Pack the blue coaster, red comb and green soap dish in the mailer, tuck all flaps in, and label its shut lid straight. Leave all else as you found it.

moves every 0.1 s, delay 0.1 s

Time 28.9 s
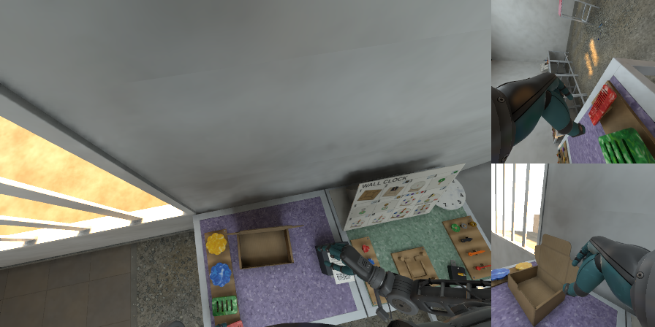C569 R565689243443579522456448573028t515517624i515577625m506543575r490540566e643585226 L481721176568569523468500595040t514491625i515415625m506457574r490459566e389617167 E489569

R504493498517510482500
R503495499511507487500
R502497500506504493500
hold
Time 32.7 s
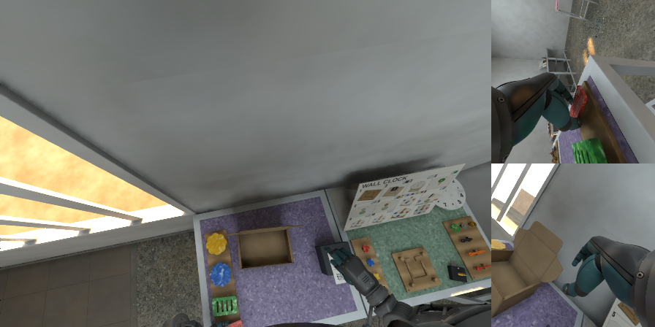C569 R568686244467582547453443567028t515517624i515577625m506543575r490540566e643586222 L481737176568569525466500594018t515477624i515431625m506456568r490459560e399626168 E489569

L500483500
L500470501m500500497r500499498
L502460505
L508461516500498499500m500499498r500499499
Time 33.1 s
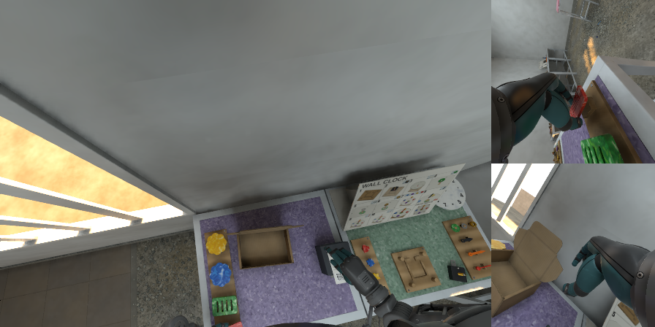C569 R568686244467582547453443567028t515517624i515577625m506543575r490540566e643586222 L481730177567570525466500594018t515477624i515431625m506456565r490458557e394622168 E489569

L514470529500496499500
L521481543500494499500
L525488553501493499500
L528493558501492499500
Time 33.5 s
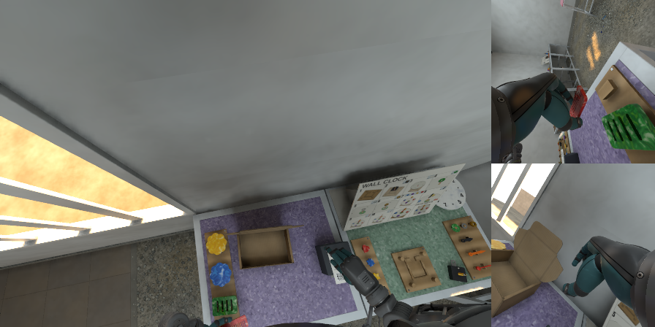C569 R568686244467582547453443567028t515517624i515577625m506543575r490540566e643586222 L486716188566569528461500592019t515477624i515431625m506455563r490457556e390619170 E489569

L528495558500492499500
L528496558501492498500
L527498558501492499500
L527500557501492499500
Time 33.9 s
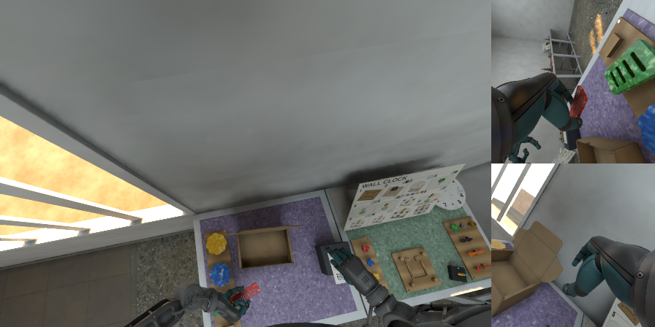C569 R568686244467582547453443567028t515517624i515577625m506543575r490540566e642586222 L498714213564568536451500587019t515477624i515431625m506455563r490457556e397628177 E489569

L528502557501493499500
L528503558501493499500
L526505556501492500500
L519512541499492501500
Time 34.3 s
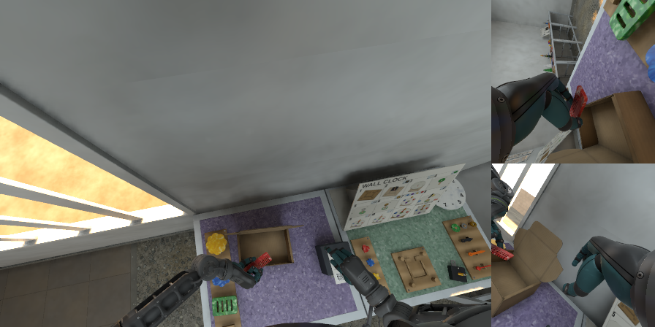C569 R568686244467582547453443567028t515517624i515577625m506543575r490540566e643586222 L510714238561566544442500581019t515477624i515431625m506455563r490457556e409637187 E489569

L511517523498492502500
L504513509498495502500
L501505502
hold
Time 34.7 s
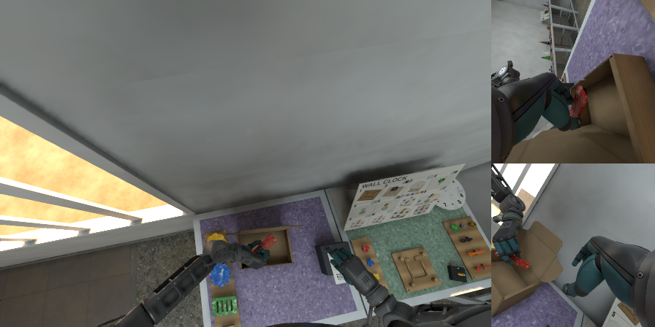C569 R568686244467582547453443567028t515517624i515577625m506543575r490540566e642586222 L515719250555568548434501575019t515477624i515431625m506455563r490457556e418641193 E489569

hold
hold
L500506500500498501500
L501513501499497502500
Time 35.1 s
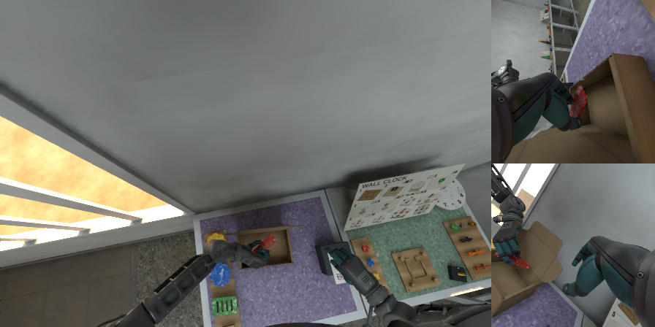C569 R568686244467582547453443567028t515517624i515577625m506543575r490540566e643586222 L515721250554569549433500574019t515477624i515431625m506455563r490457556e418641193 E489569

L503523502497495504500
L504531504496493505500
L504534504496493504500
L503530502497495503500
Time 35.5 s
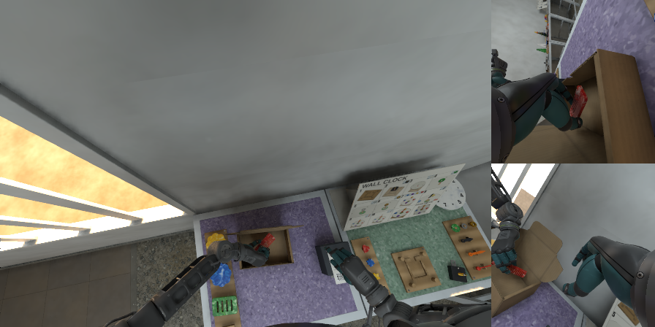C569 R570690242467582547453443567028t515517624i515577625m506543575r490540566e645590220 L518735249546574549427500569019t515477624i515431625m506455563r490457556e426647193 E489569

L501521501499497502500
L500512500t501491498i501509498
L499506500t500497500i500503500
Lt500501500i500499500
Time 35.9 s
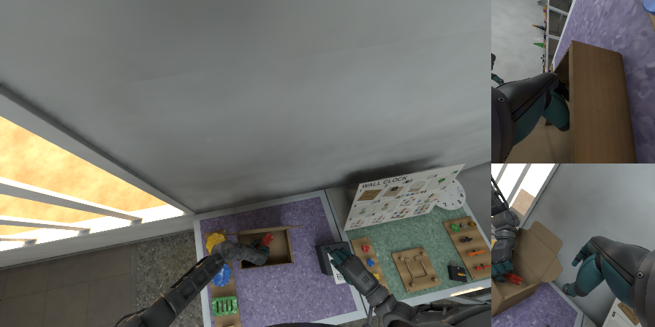C569 R568686244467582547453443567028t515517624i515577625m506543575r490540566e642586222 L516739251543575550425500566019t515478624i515431625m506455563r490457556e431644197 E489569

Lt500503500i500497500
Lt500505500i500495500
Lt500509500i500490500m500501505r500502504
Lt500507500m500502507r500501505
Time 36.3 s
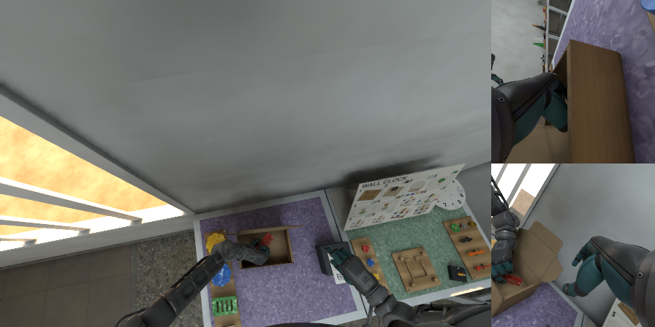C569 R568686244467582547453443567028t515517624i515577625m506543575r490540566e643586222 L517739251543575550425500566028t515484625i515424626m506456564r490458557e431644197 E489569

Lt500503500i500495500m500501507r500501505
Lm500500506r500501505
Lr500501505
Lm500499503
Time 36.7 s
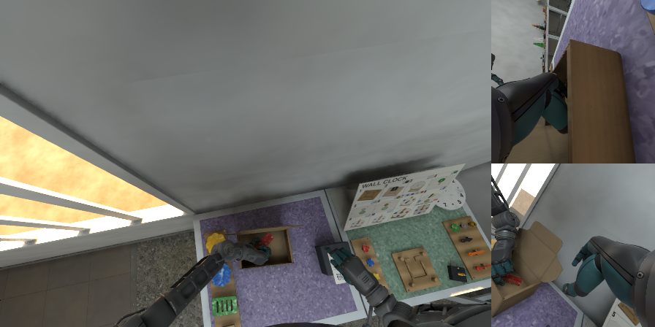C569 R568686244467582547453443567028t515517624i515577625m506543575r490540566e643586222 L517739251543575550425500566033t515487625i515420626m506457572r490460564e431644197 E489569

hold
hold
L500494499500501499500
L500487499501503498500
L499475497503505497500
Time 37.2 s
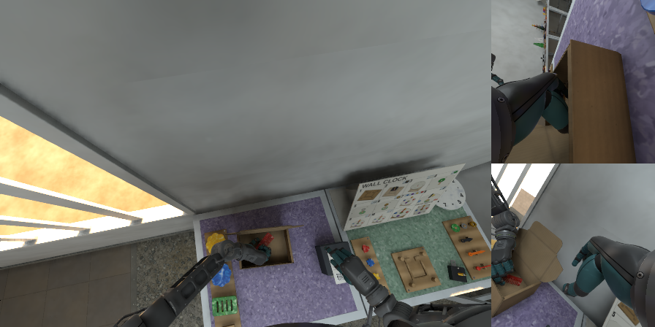C569 R568686244467582547453443567028t515517624i515577625m506543575r490540566e643586222 L517738251544575549425500566034t515487625i515420626m506456574r490460566e430644197 E489569

L498466496504507496500
L495463491504509496500
L491465486503511496500t500506500i500494500
L483472477502512497500t500517500i500483500
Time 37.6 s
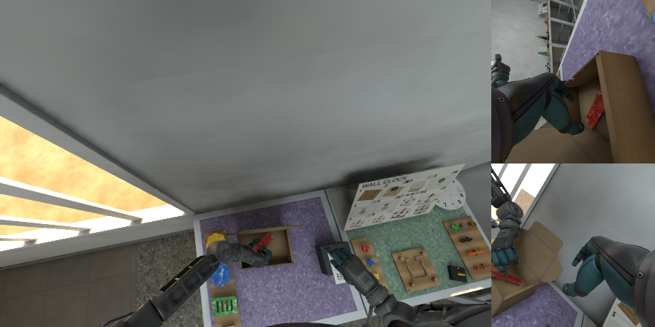C569 R568686244467582547453443567028t515517624i515577625m506543575r490540566e643586222 L516725249552570548432500573034t515487625i515420626m506456574r490460566e421642194 E489569

L476480469501513498500
L470487462500514499500
L466492458500514500500
L465497456500515500500
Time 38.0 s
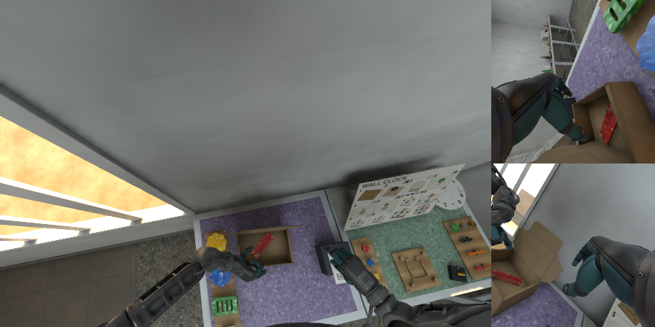C569 R568686244467582547453443567028t515517624i515577625m506543575r490540566e643586222 L507716237562568539447500585058t515503625i515403626m506456574r490460566e407636190 E489569

L465500455499515500500
L465503457499515500500e479484488
L465505457499514501500
L465508457499514501500
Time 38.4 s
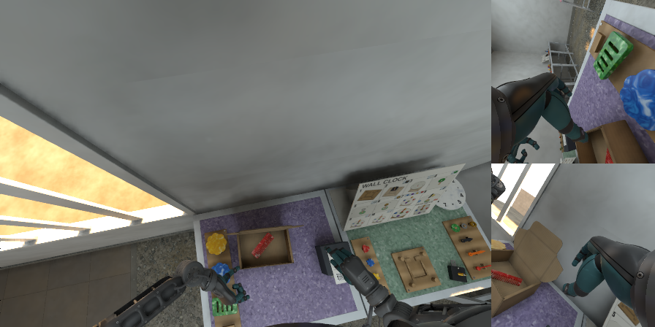C569 R568686244467582547453443567028t515517624i515577625m506543575r490540566e643586222 L490716215569568523469500595059t515504625i515403626m506456574r490460566e394627183 E489569

L466510459500514501500
L473508467500512500500
L482506476499508500500
L491503487
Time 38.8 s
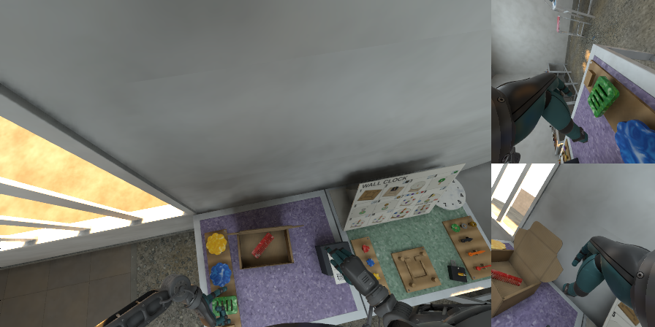C569 R568686244467582547453443567028t515517624i515577625m506543575r490540566e643586222 L478719200571569511485499599059t515504625i515403626m506456574r490460566e390623182 E489569

hold
hold
hold
hold
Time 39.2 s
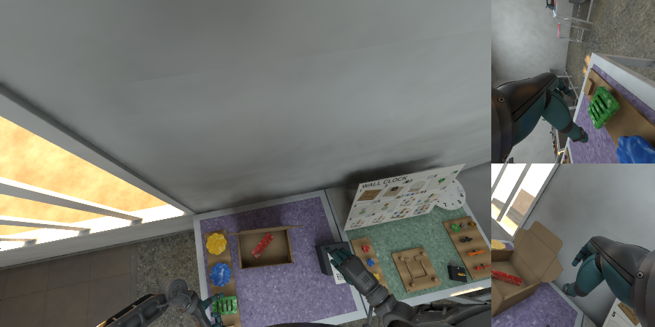C569 R568686244467582547453443567028t515517624i515577625m506543575r490540566e643586222 L476720197572569508488500599059t515504625i515403626m506456574r490460566e389623181 E489569

L500507501
L501514501
L502521501
L502525501
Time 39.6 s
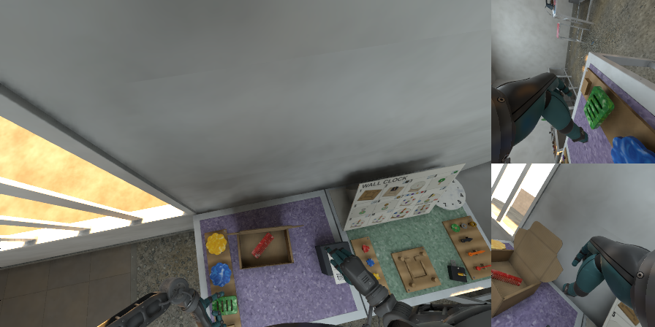C569 R568686244467582547453443567028t515517624i515577625m506543575r490540566e643586222 L477723197572569508488500599059t515504625i515403626m506456574r490460566e391624182 E489569

L501525501
L500522501
L500517500
L500511500
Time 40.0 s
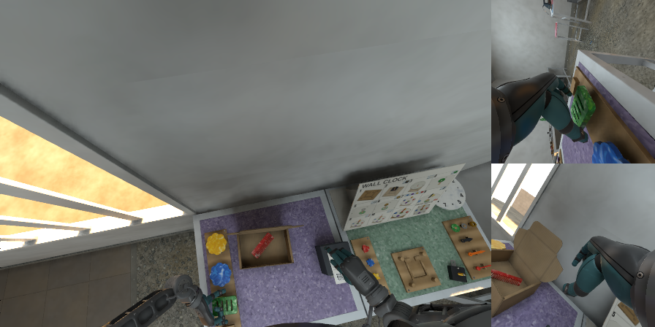C569 R568686244467582547453443567028t515517624i515577625m506543575r490540566e642586222 L477734197572569508488501599059t515504625i515403626m506456574r490460566e398630184 E489569

L500505500
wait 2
Lt500496500i500504500
hold
Lt500496500i500504500
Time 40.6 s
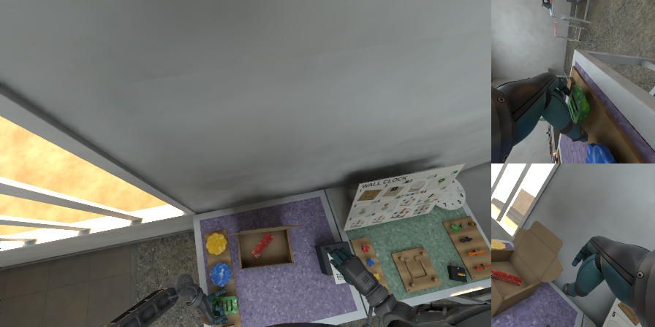C569 R568686244467582547453443567028t515517624i515577625m506543575r490540566e643586222 L477736197572569508488500599053t515500625i515407626m506456574r490460566e399631184 E489569

Lt500496500i500504500
Li500504500
Lt500497500i500504500
Lt500497500i500504500
Lt500497500i500504500
Lt500497500i500504500
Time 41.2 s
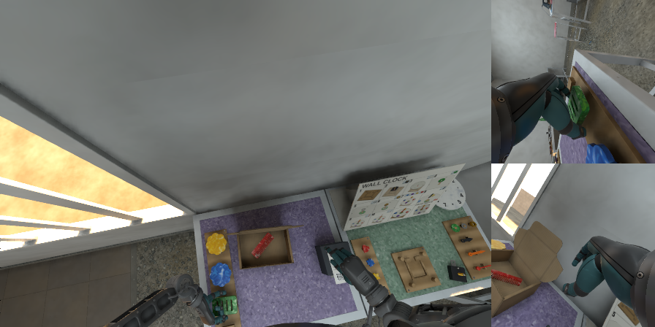C569 R568686244467582547453443567028t515517624i515577625m506543575r490540566e643586222 L477736197572569508488500599045t515495625i515414626m506456574r490460566e399631184 E489569

Lt500497500i500504500
Lt500497500i500504500
Lt500497500i500504500
Lt500497500i500504500
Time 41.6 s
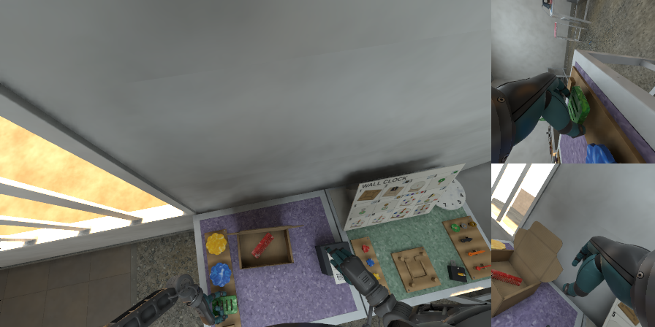C569 R568686244467582547453443567028t515517624i515577625m506543575r490540566e643586222 L477736197572569508488500599040t515492625i515418626m506456574r490460566e399631184 E489569

Lt500497500i500500499
Lt500498500i500503500
Lt500494500i500508500m500500498r500500498
Lt501490499i501513499m500500497r500500497
Li501511499m500500497r500500497
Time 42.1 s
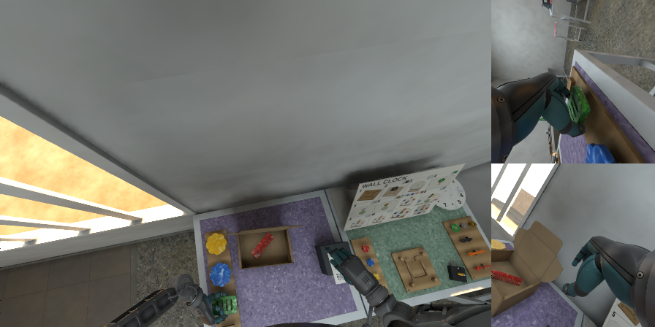C569 R568686244467582547453443567028t515517624i515577625m506543575r490540566e643586222 L477736197572569508488500599038t515491625i515420626m506456574r490460565e399631184 E489569

Lt501487499i501512498m500500497r500500497
Lm500500497r500500497
Lm500500497r500500497
Lm500500497r500499497
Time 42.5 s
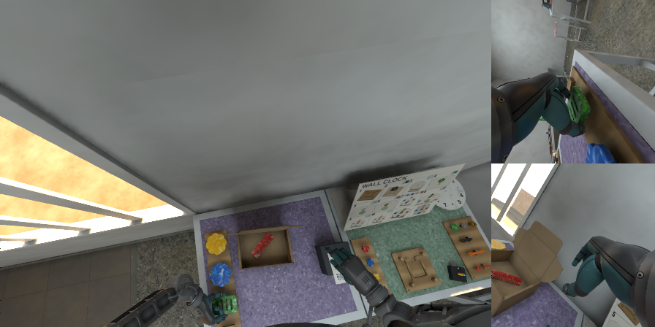C569 R568686244467582547453443567028t515517624i515577625m506543575r490540566e643586222 L477736197572569508488500599037t515490624i515421625m506456570r490460561e399631184 E489569

hold
L500496500t500487499m500500497r500499497
L500490500
L500479500m500500497r500499498
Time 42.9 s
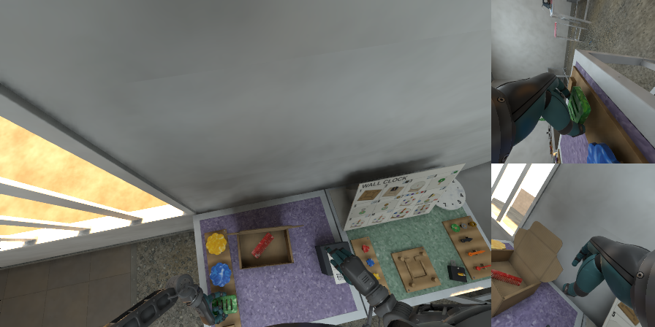C569 R568686244467582547453443567028t515517624i515577625m506543575r490540566e642586222 L477734197572569508488500599037t515490624i515421625m507456565r490458557e398630184 E489569

L502467502500499500500
L506463508500497500500
L514468518500494500500
L524477530501491499500
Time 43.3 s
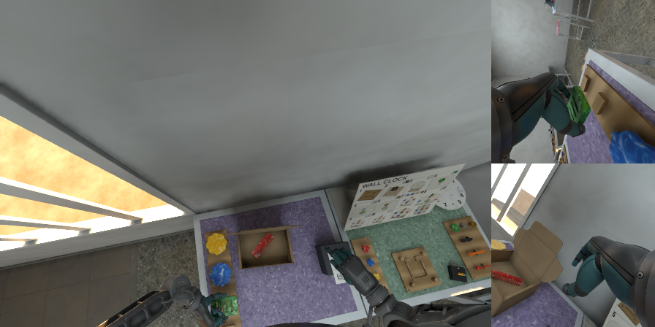C569 R568686244467582547453443567028t515517624i515577625m506543575r490540566e643586222 L480720201571570512484500599037t515490624i515421625m507456563r490458556e391624182 E489569

L531485540501488498500
L535491545500486498500
L537494546500486499500
L537496546501485499500
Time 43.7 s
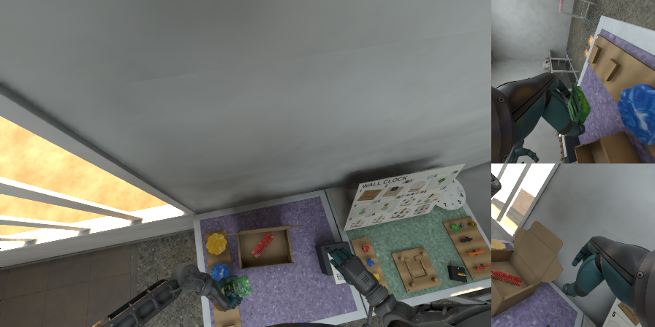C569 R568686244467582547453443567028t515517624i515577625m506543575r490540566e643586222 L494715220569568525465500594037t515490624i515421625m507456563r490458556e397630186 E489569

L536498546501485499500
L536501545501485499500
L536503545501486499500
L532509540500486500500
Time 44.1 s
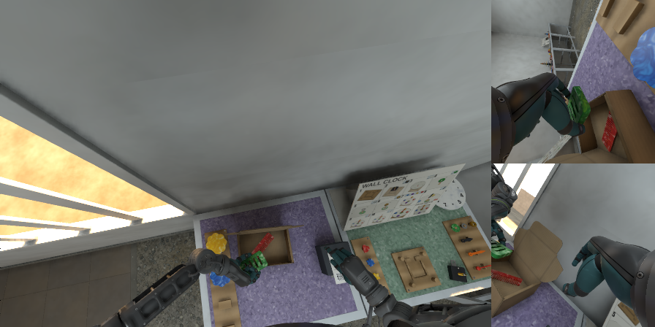C569 R568686244467582547453443567028t515517624i515577625m506543575r490540566e643586222 L507715237563567539448500585037t515490624i515421625m507456563r490458556e406635190 E489569

L525516533499486501500
L517525522497487503500
L509533513496487506500e528508503
L504536507496489506500e526507501
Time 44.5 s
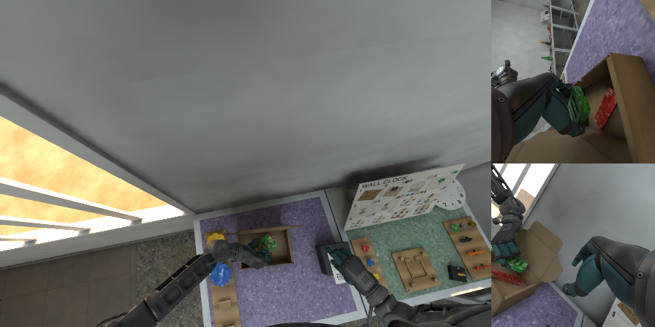C569 R568686244467582547453443567028t515517624i515577625m506543575r490540566e642586222 L516725251551571548431501572037t515490624i515421625m507456563r490458556e422642195 E489569

L501534502496492505500
L500526501497495503500
L499516501
L499509500t500494500i501506500
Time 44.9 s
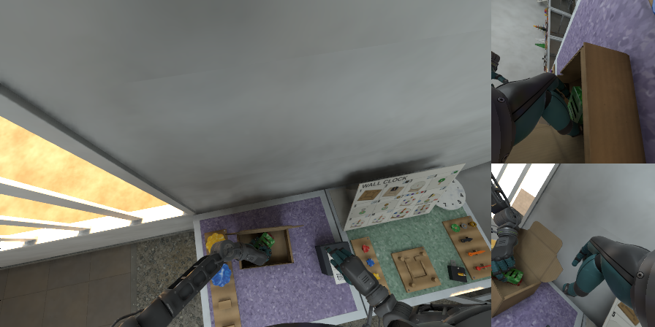C569 R568686244467582547453443567028t515517624i515577625m506543575r490540566e642586222 L517737251544575549425501566037t515490624i515421625m507456563r490458556e429644197 E489569

Lt501500500i500501500
L500501500t500502500i500498500
Lt500504500i500496500
Lt500510500i500488500m500500503r500501502
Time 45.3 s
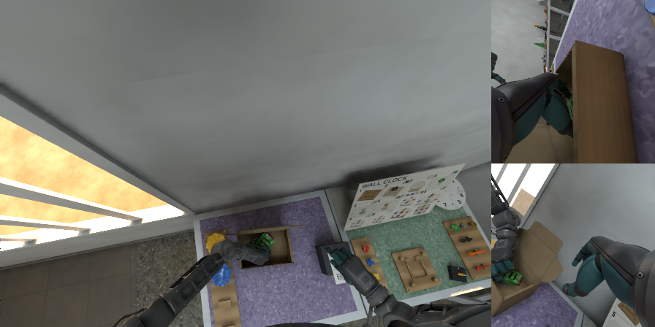C569 R568686244467582547453443567028t515517624i515577625m506543575r490540566e643586222 L516738251544575549425500566040t515492624i515419625m507456563r490458556e430644197 E489569

Lt500508500i500489500m500500506r500501505
Lt500503500m500501507r500501505
Lm500500506r500501506
Lm500500505r500501505
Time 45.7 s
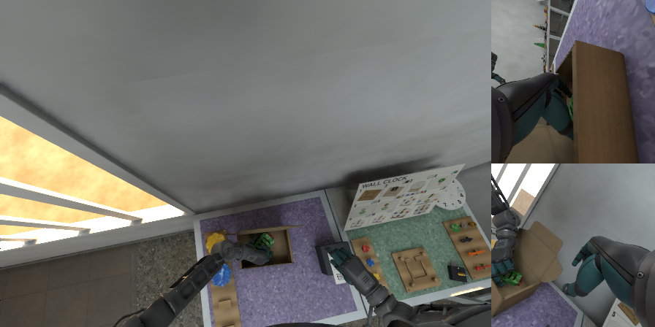C569 R568686244467582547453443567028t515517624i515577625m506543575r490540566e643586222 L517738251544575549425500566052t515499624i515407625m507457571r490459562e430644197 E489569

hold
Lr500500502
hold
hold
L500493499501501499500
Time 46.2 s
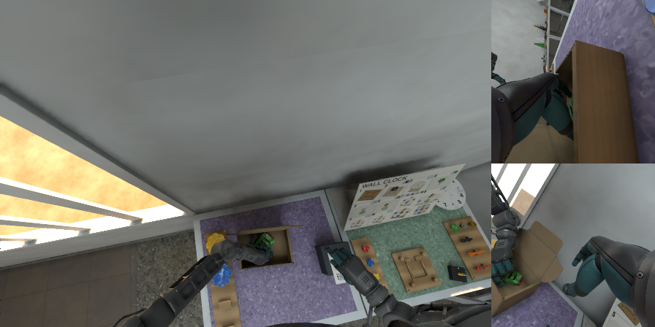C569 R568686244467582547453443567028t515517624i515577625m506543575r490540566e643586222 L517738251544575549425500566052t515499624i515407625m507457574r490460566e430644197 E489569

L500484498502503498500
L498471496503506497500
L496461495504509495500
L488461491504509495500
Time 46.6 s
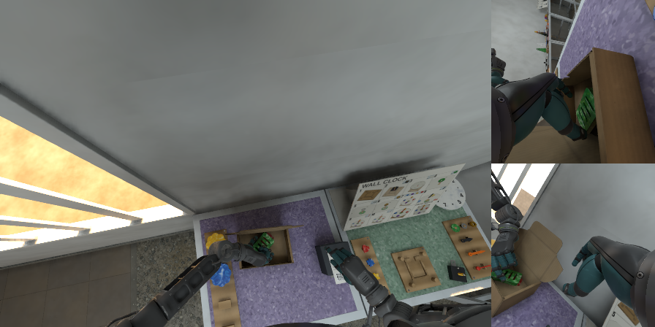C569 R568686244467582547453443567028t515517624i515577625m506543575r490540566e643586222 L516726250551571549431500572052t515499624i515407625m507457574r490460566e422642195 E489569

L478467485504508496500t500506500i500494500
L465476477502507498500t500513498i500490499
L454485473500505499500i500489498
L447494471499504500500
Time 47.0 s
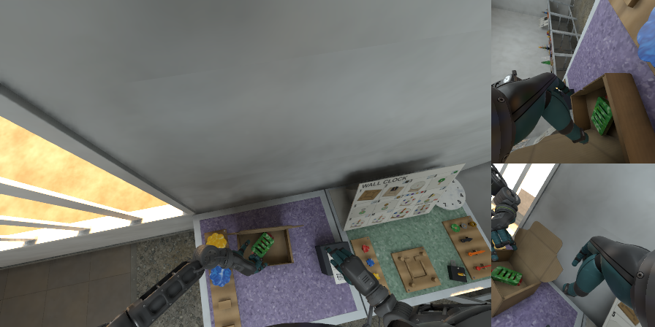C569 R568686244467582547453443567028t515517624i515577625m506543575r490540566e642586222 L503715241557568545438500579068t515510623i515397624m507457574r490460566e406635188 E489569

L445501470499504500500t500502500
L446508470499504501500
L448513472500503501500
L457513477500503500500
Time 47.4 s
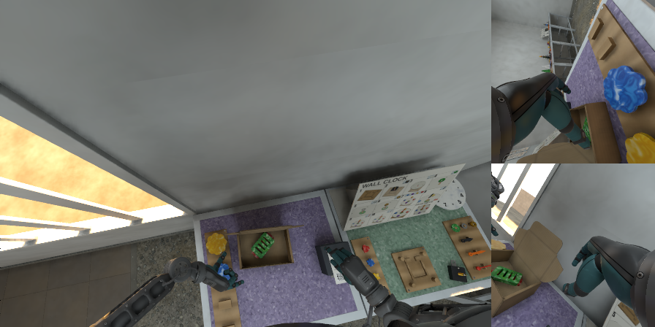C569 R568686244467582547453443567028t515517624i515577625m506543575r490540566e643586222 L483717230559569542442500581072t515512623i515394624m507457574r490460566e395628182 E489569

L469511483e492491490
L484506491499501500500e498496494
R500500500
hold
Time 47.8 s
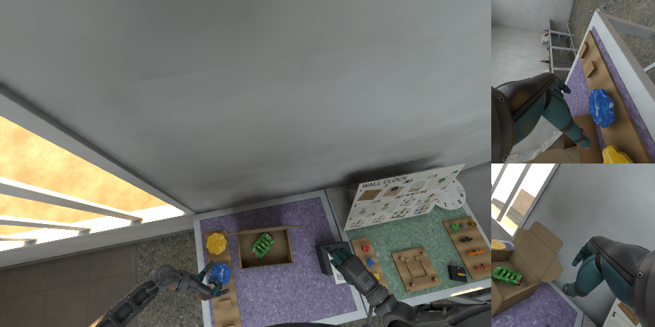C569 R568686244467582547453443567028t515517624i515577625m506543575r490540566e643586222 L471721224560569540444501583071t515512623i515394624m507457574r490460566e391623178 E489569

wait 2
L500501500
L500506500
L501513500
L501520500500499500500
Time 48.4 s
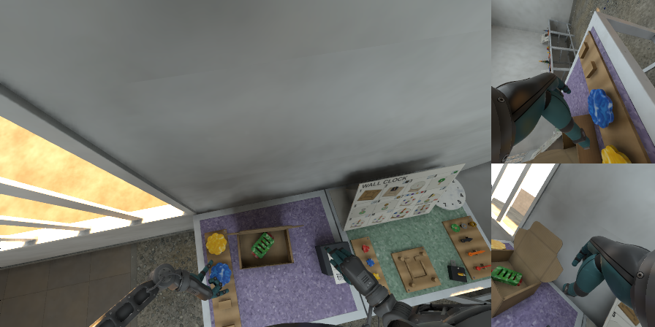C569 R568686244467582547453443567028t515517624i515577625m506543575r490540566e642586222 L471723224560569540444501583071t515512623i515394624m507457574r490460566e392625178 E489569

L501524501
L500524501
L500522500
L500516499500500501500
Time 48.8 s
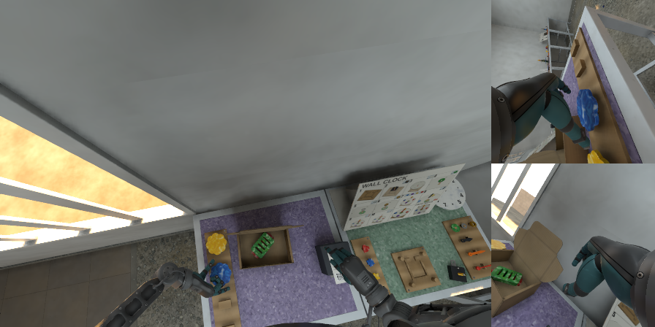C569 R568686244467582547453443567028t515517624i515577625m506543575r490540566e642586222 L472731224560569541443501582071t515512623i515394624m507457574r490460566e397629180 E489569

L500510499
L499505500
hold
hold
